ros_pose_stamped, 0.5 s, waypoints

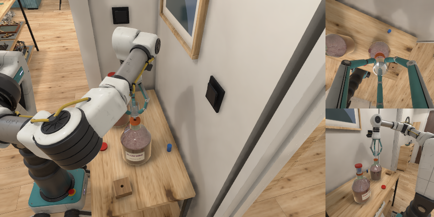R 486 -64 1065, 4 0 -100, 0 -100 0, 33, tips 0 -22 198, 21 12 199, -19 12 199. Camera 486 -680 1649, 14 72 -68, 99 -14 6
pose: {position: {x: 0.4865, y: -0.0636, z: 1.0651}, orientation: {x: 1.000, y: -0.001, z: 0.019, w: 0.002}}
gripper: {position: 0.0328}
thumb: {thumb_x: 0.0000, thumb_y: -0.0217, thumb_z: 0.1984}
index: {index_x: 0.0209, index_y: 0.0121, index_z: 0.1991}
middle: {middle_x: -0.0192, middle_y: 0.0119, middle_z: 0.1993}

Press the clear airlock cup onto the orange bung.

pose: {position: {x: 0.4863, y: -0.0637, z: 1.0359}, orientation: {x: 1.000, y: 0.000, z: 0.015, w: 0.004}}
gripper: {position: 0.0177}
thumb: {thumb_x: 0.0000, thumb_y: -0.0063, thumb_z: 0.1941}
index: {index_x: -0.0033, index_y: -0.0010, index_z: 0.1900}
middle: {middle_x: 0.0049, middle_y: -0.0012, middle_z: 0.1902}
